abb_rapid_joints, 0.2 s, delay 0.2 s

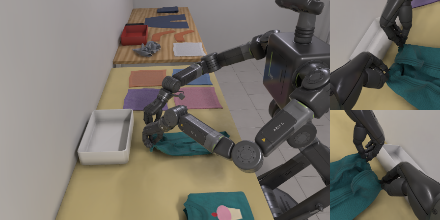R joints 60 30 -70 81 58 -40 14, 590 -60 64, 9 19 -98, 80 57 19, 0, tips 15 49 122, 22 55 127, 5 48 124, -13 47 122, -27 49 109. L joints 52 22 -54 82 40 -61 12, 586 58 63, 8 0 -100, -83 55 -7, 0, tips 17 -48 121, 22 -59 127, 3 -52 125, -12 -48 122, -28 -51 109. Torso joints 301. Base. Camera 535 998 823, 0 -85 -53, -100 2 -3
T_ROB_R: MoveAbsJ [60.2,30.4,-69.8,80.7,57.9,-40.4,14.4], vmax, fine, tool0;
T_ROB_R: g_MoveTo 0.0;
T_ROB_R: Set_thumb [14.9,48.9,122.4];
T_ROB_R: Set_index [22.0,55.0,126.8];
T_ROB_R: Set_middle [5.4,47.6,124.2];
T_ROB_R: Set_ring [-12.7,47.2,121.6];
T_ROB_R: Set_little [-27.1,49.2,109.4];
T_ROB_L: MoveAbsJ [52.0,21.6,-53.7,82.2,39.6,-60.5,12.1], vmax, fine, tool0;
T_ROB_L: g_MoveTo 0.0;
T_ROB_L: Set_thumb [17.1,-47.8,120.7];
T_ROB_L: Set_index [21.7,-59.4,126.8];
T_ROB_L: Set_middle [3.2,-51.8,124.6];
T_ROB_L: Set_ring [-12.4,-48.3,121.6];
T_ROB_L: Set_little [-27.7,-50.8,109.2];
Set_torso [301.3];
Set_base [0.0,0.0,0.0];

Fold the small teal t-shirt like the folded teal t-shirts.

T_ROB_R: MoveAbsJ [63.3,28.6,-72.0,87.1,43.0,-52.2,25.0], vmax, fine, tool0;
T_ROB_R: g_MoveTo 0.4;
T_ROB_R: Set_thumb [19.9,79.5,103.9];
T_ROB_R: Set_index [19.1,29.5,115.3];
T_ROB_R: Set_middle [4.7,39.6,119.3];
T_ROB_R: Set_little [-27.0,49.2,109.4];
T_ROB_L: MoveAbsJ [51.5,23.6,-53.1,87.7,36.5,-61.1,14.3], vmax, fine, tool0;
T_ROB_L: Set_thumb [20.2,-73.6,105.7];
T_ROB_L: Set_index [19.7,-33.4,115.8];
T_ROB_L: Set_middle [4.4,-43.0,119.9];
T_ROB_L: Set_ring [-12.4,-48.1,121.6];
T_ROB_L: Set_little [-27.7,-49.8,109.2];
Set_base [0.1,0.0,0.0];
